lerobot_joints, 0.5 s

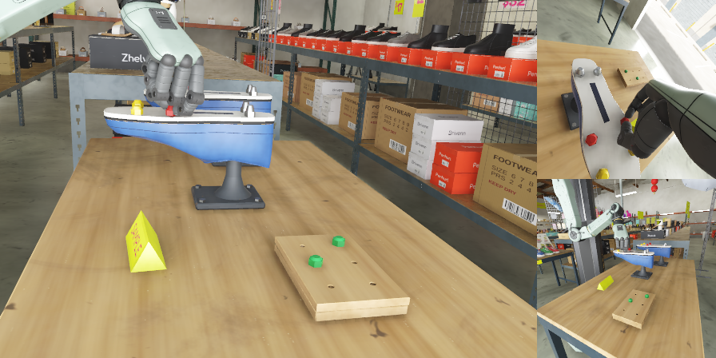R joints -82 0 120 -28 -106 57, 210 388 161, -13 -3 -99, 96 25 -14, 1, tips 22 42 128, 24 71 131, 8 53 77, -13 50 68. Torso joints 721. Base. Camera 932 64 297, -77 56 -29, 57 82 6
{"j1.pos": -82.3, "j2.pos": -0.5, "j3.pos": 120.3, "j4.pos": -28.0, "j5.pos": -105.9, "j6.pos": 56.9, "grip.pos": 1, "thumb_x.pos": 22.3, "thumb_y.pos": 41.9, "thumb_z.pos": 127.9, "index_x.pos": 24.0, "index_y.pos": 70.8, "index_z.pos": 131.3, "middle_x.pos": 8.3, "middle_y.pos": 52.9, "middle_z.pos": 76.6, "ring_x.pos": -13.3, "ring_y.pos": 50.4, "ring_z.pos": 68.3, "t1.pos": 721.1, "forward.pos": 0.0, "left.pos": 0.0, "turn_left.pos": 0.0}

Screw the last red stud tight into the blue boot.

{"j1.pos": -83.3, "j2.pos": 0.9, "j3.pos": 118.7, "j4.pos": -30.0, "j5.pos": -109.2, "j6.pos": 62.9, "grip.pos": 0, "thumb_x.pos": 23.1, "thumb_y.pos": 49.5, "thumb_z.pos": 124.7, "index_x.pos": 26.1, "index_y.pos": 60.1, "index_z.pos": 125.7, "middle_x.pos": 8.3, "middle_y.pos": 52.9, "middle_z.pos": 76.4, "ring_x.pos": -13.3, "ring_y.pos": 52.3, "ring_z.pos": 67.6, "t1.pos": 721.1, "forward.pos": 0.0, "left.pos": 0.0, "turn_left.pos": 0.0}
